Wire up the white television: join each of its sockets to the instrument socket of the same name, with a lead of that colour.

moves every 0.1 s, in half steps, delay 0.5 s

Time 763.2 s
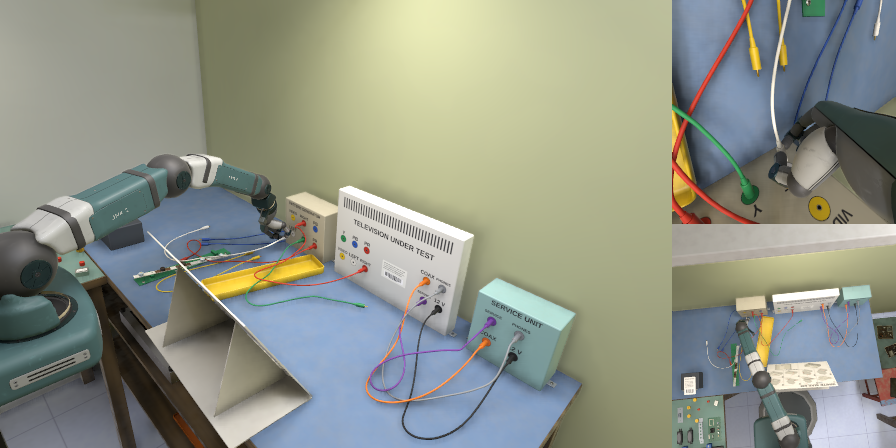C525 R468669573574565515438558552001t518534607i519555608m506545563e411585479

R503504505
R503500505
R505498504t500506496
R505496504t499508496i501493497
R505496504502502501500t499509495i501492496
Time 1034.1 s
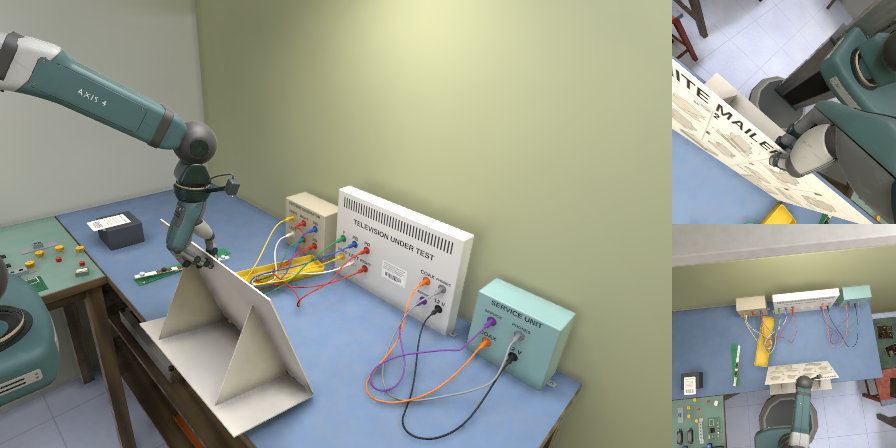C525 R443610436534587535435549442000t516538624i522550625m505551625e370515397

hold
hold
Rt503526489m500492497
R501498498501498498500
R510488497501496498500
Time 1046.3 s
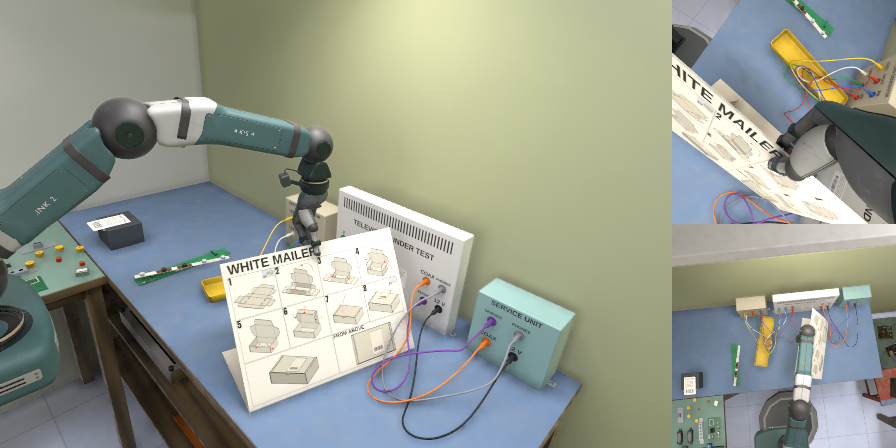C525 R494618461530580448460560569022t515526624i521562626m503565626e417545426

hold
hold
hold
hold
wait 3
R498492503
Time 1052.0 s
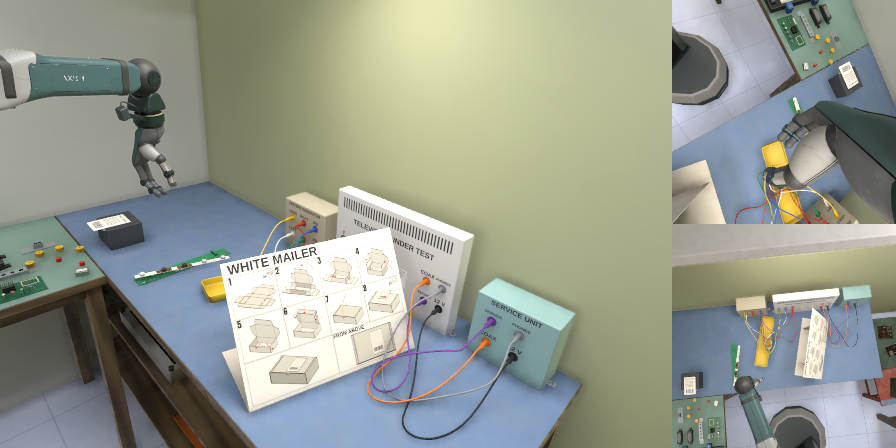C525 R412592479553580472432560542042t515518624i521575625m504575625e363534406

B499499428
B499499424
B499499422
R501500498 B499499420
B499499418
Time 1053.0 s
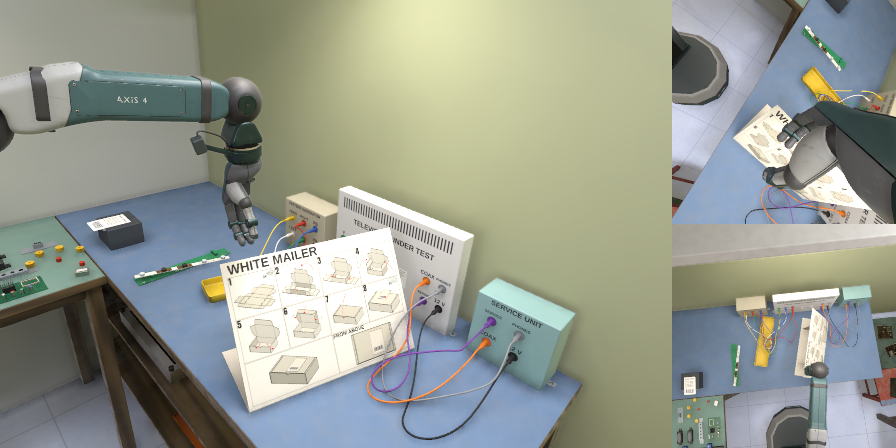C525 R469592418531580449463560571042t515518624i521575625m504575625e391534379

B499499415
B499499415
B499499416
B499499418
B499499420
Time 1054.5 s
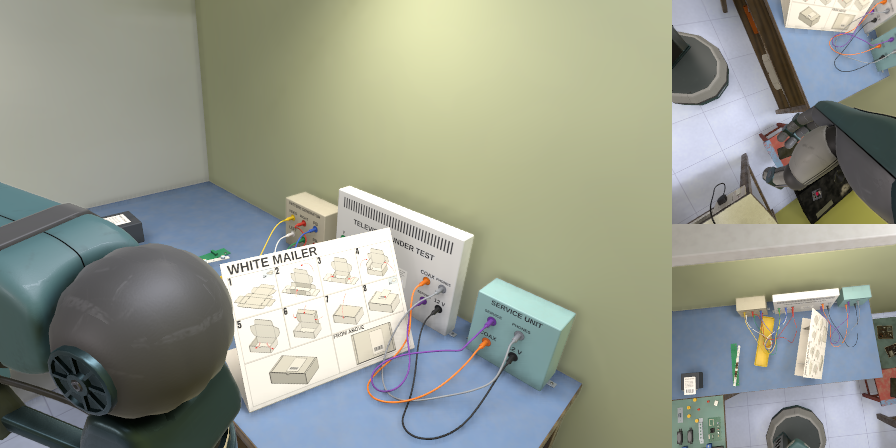C525 R472592276478580444535560572042t515518624i521575625m504575625e395534317

B498498457
B498498461
B498498466
R502500501 B498498471
B499498476
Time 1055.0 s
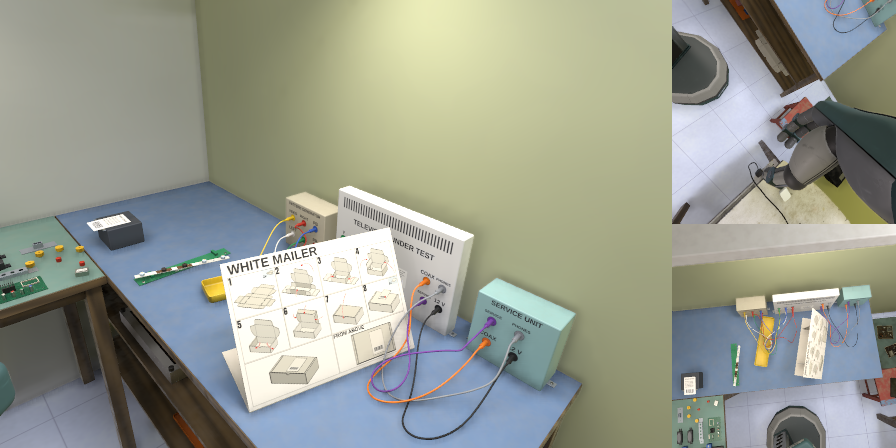C525 R454592246466580450550560562042t515518624i521575625m504575625e388534304

B499498481
B499498487
R500500503 B499498492
B499498498
B501498505
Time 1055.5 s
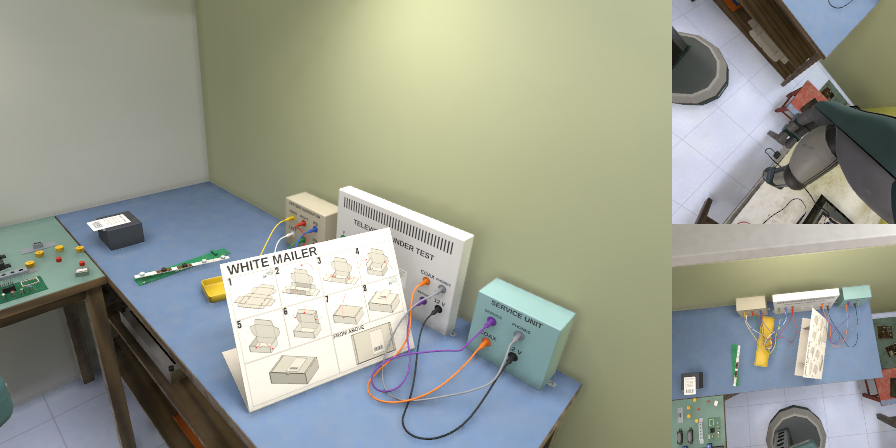C525 R440592231460580455558560555042t515518624i521575625m504575625e382534297

B505498513
R501500498 B509498523
B512498534
R503500502 B515498542
B518499550
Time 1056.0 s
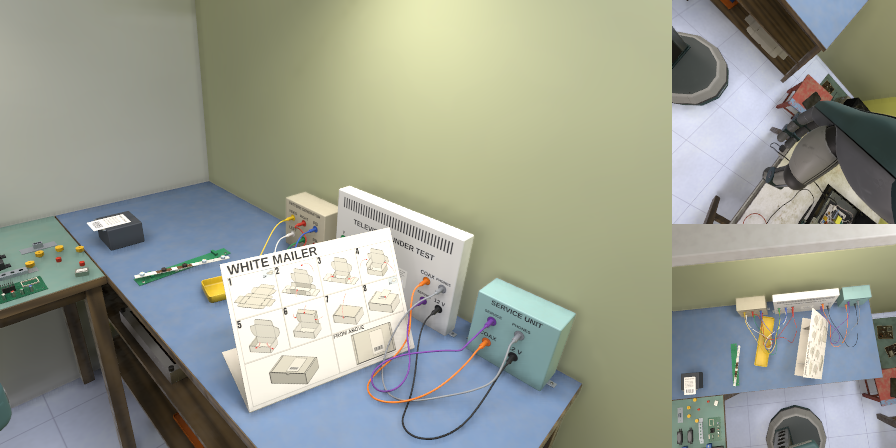C525 R436592228458580457560560553042t515518624i521575625m504575625e381534296

B522499559
B524500566
R502500501 B527500574
B529501581
B531502586
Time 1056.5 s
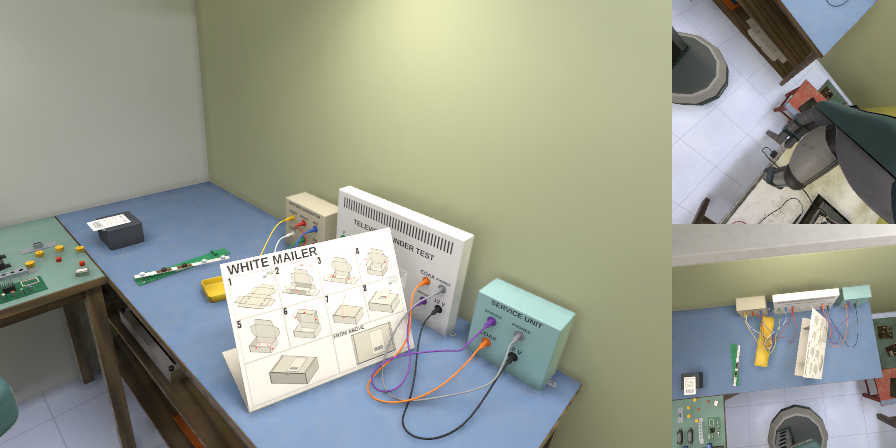C525 R451592234462580453555560558042t515518624i521575625m504575625e392534297

R502500501 B533502591
B534503591
B536503594
B537504595
B537504595
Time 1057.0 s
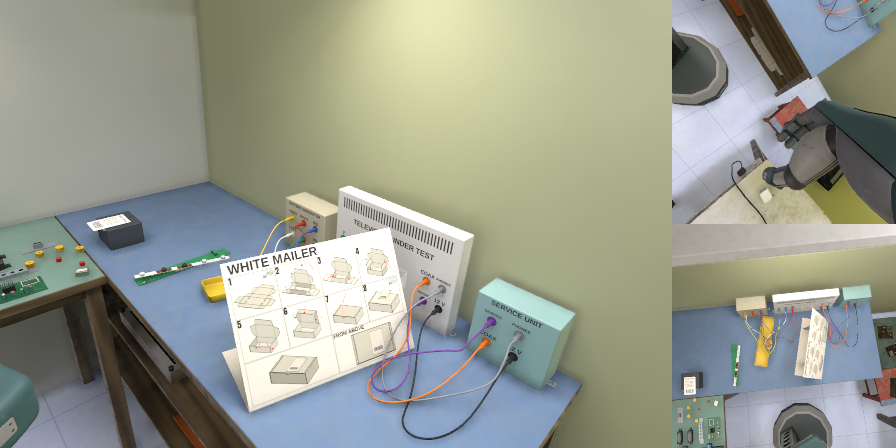C525 R485592256473580446541560569042t515518624i521575625m504575625e414534306

B537505594
B537505591
B537505588
B536504583
B535504579
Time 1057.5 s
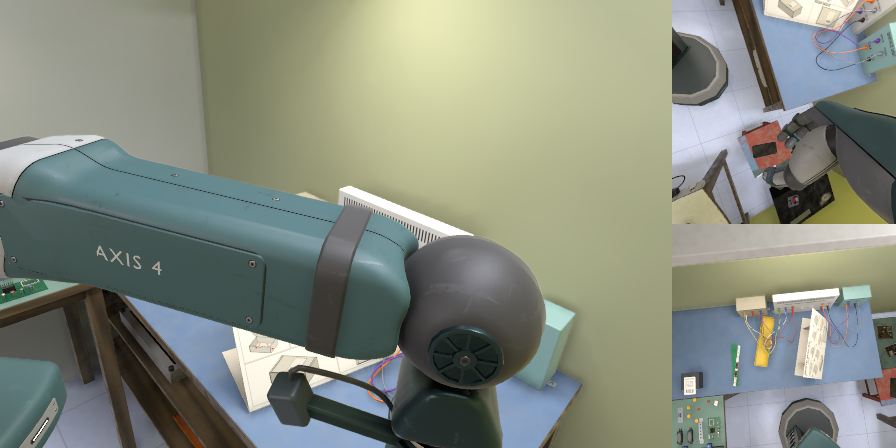C525 R521592299491580441518560578042t515518624i521575625m504575625e439534324

B533504576
B531504571
B529504564
B527503557
R500500497 B524503550
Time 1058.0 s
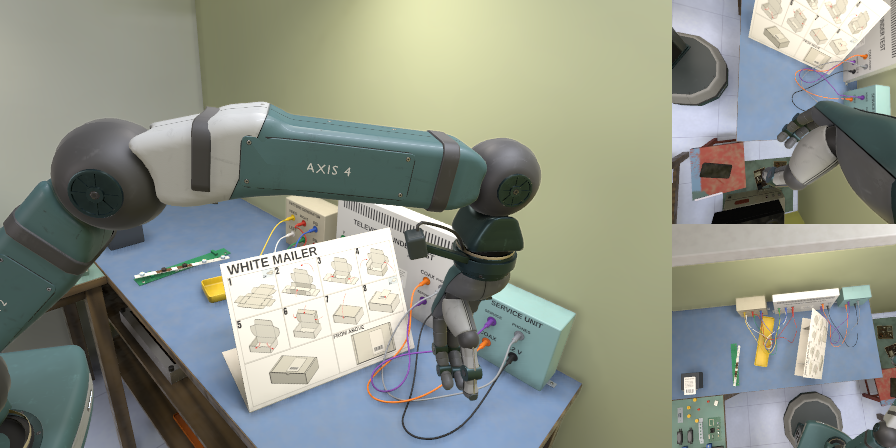C525 R543592352510580441492560580042t515518624i521575625m504575625e457534350

B521503544
B518503538
B514502530
R501500498 B511502524
B508502518
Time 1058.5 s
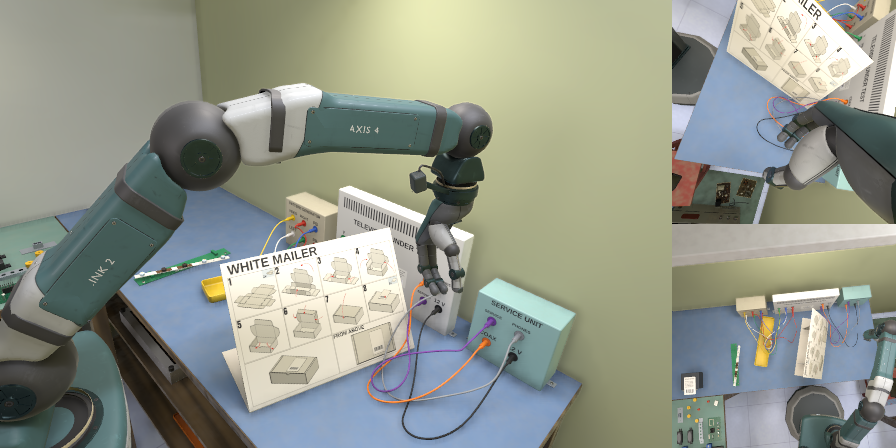C525 R548592399525580445472560575042t515518624i521575625m504575625e465534374

R501498496 B505502511
hold
R500500497
hold
hold
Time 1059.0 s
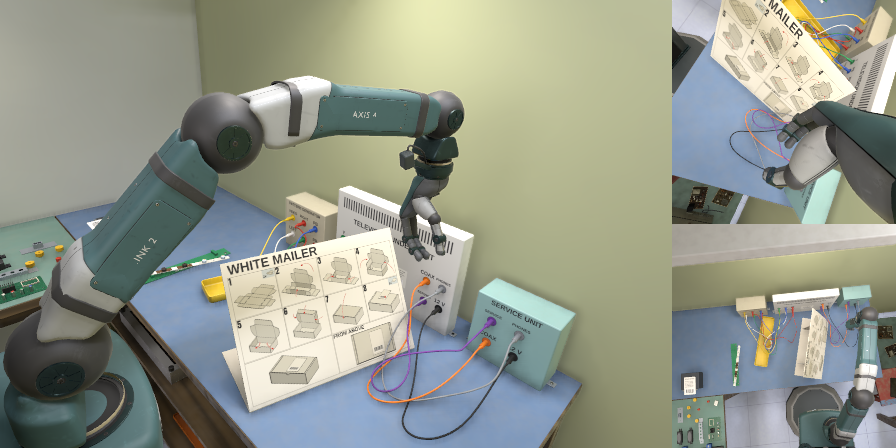C525 R546592422532580449463560571042t515518624i521575625m504575625e467534385

hold
hold
hold
hold
hold
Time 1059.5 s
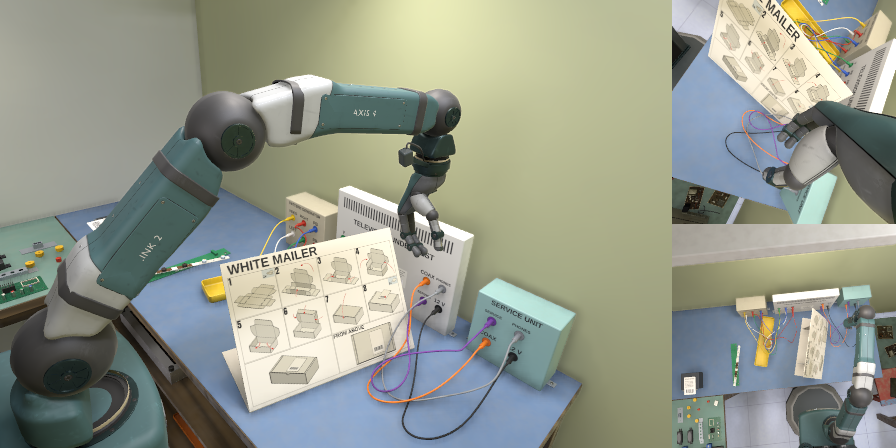C525 R546592423532580449462560571042t515518624i521575625m504575625e467534386

B500500500
Rt500499500i499503501m500498499
Rt500491501i498512502m500486492
Rt500480501i496518501m501472474
Rt500474499i495524498m502472462
Rt500479498m502486464
Rt500487498i498512498m501497478
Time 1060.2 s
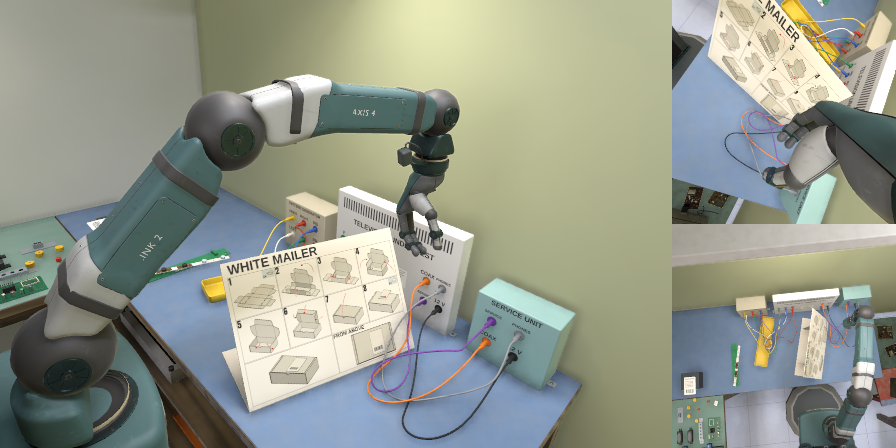C525 R546592424532580449462560570042t515518624i521575625m504575625e467534386

Rm500498491
Rm500499494
Rt501504501i500498501
R504506501501508498500t501516501i500487501
R511514499502520497500t500516499
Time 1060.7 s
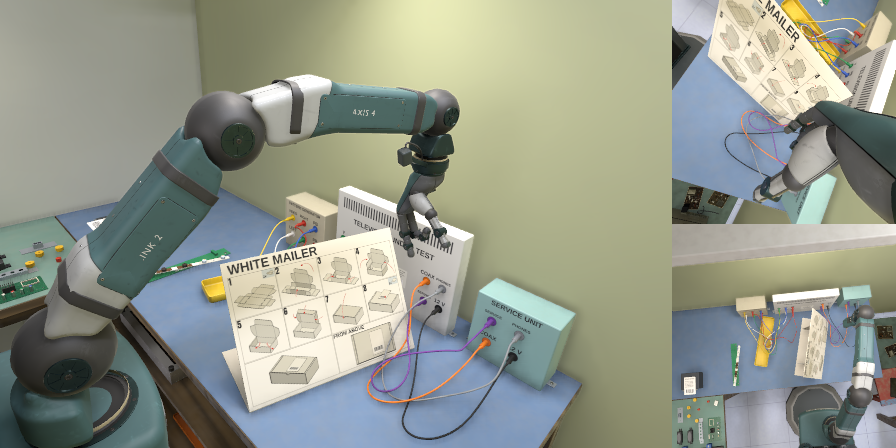C525 R546592424532580449462560570068t515491624i516602625m506544583e467534386

R517522498505528494500t500513495i500488496
R518526499506534492500t500510490i500489487
R518526499508536493500t500511485i500488483
R520526500508536493500t501511487i501489487
R520528500508536493500t501512492i501490494
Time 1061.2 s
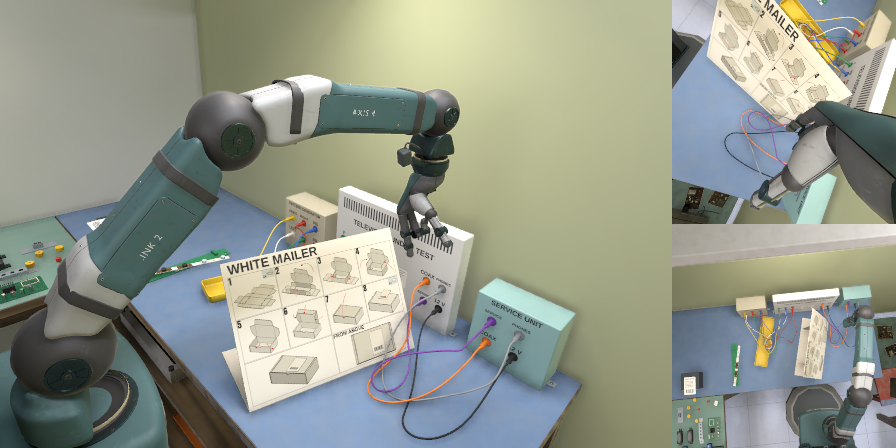C525 R547593424531580448466560572057t516498624i515596626m506544575e468535386

R520528500508534493500t501510497i501490499
R520526498509534495500t501510499
R520526498509536495500t500504498i501497498m500500498
R520526500509536495500t500500499i501495500m500500499
R520526500509536495500t500503500i500497500m500500501
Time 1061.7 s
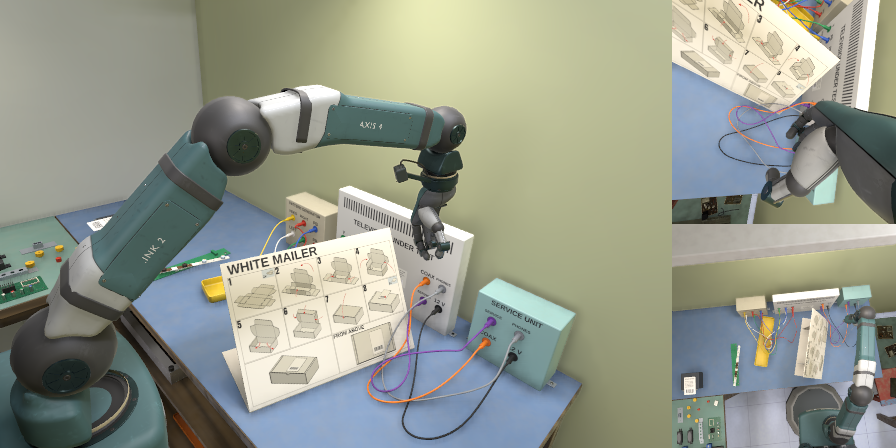C525 R552600423518582446495556583028t516517608i516576608m506544575e470536385

R518528499512534494500t500501499i501492498m500500499
R517528498512534494500t500503501i500498500m500500501
R518526499512534494500
R520526500511534496500t501505499i501496499m500500499
R520526498514534496500t501501500i500500501m500500501
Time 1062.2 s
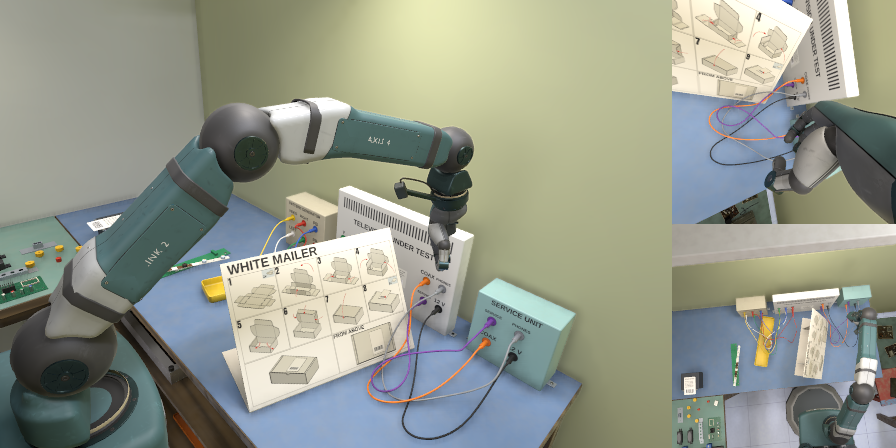C525 R556607423503586449526548583014t517526606i518566607m506544573e472538384

R520528498514536496500t501503498i501496498m500500499
R518526499514534496500t500499501i499502501m500500501
R518528499514534496500
R518528499515534497500
R518528499515534497500
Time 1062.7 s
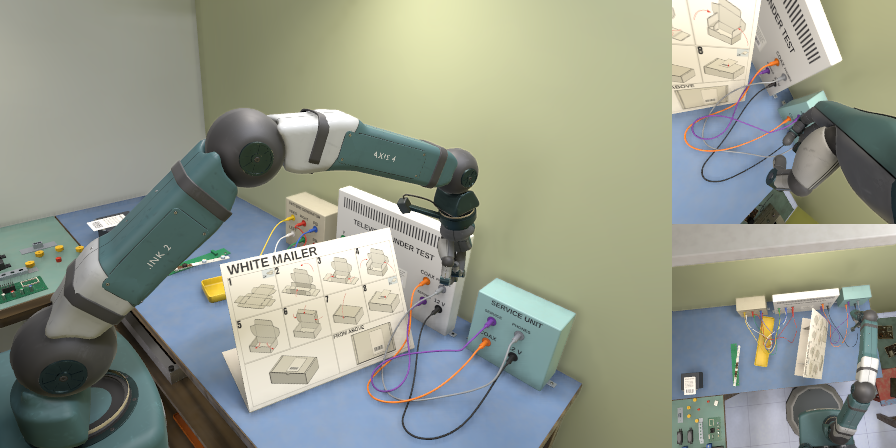C525 R561615423492591460555538575006t517531606i518561607m506544573e474539383

R520526498517534495500
R520528498517534495500
R518528499515532497500
R518528499517532498500
R518528499518532496500
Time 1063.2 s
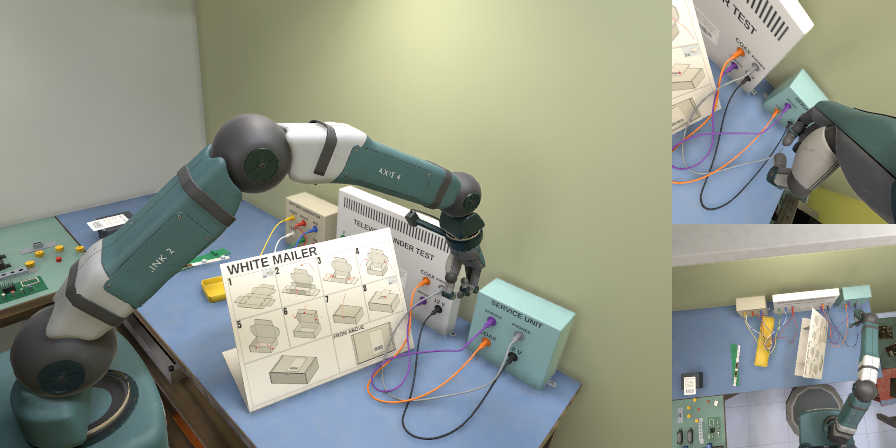C525 R566623424484596476578527557007t518531606i518563608m506543574e476541382

R518528499518532496500
R518528499518532496500
R520528498520532498500
R517526498518530496500
R514524498517524498500
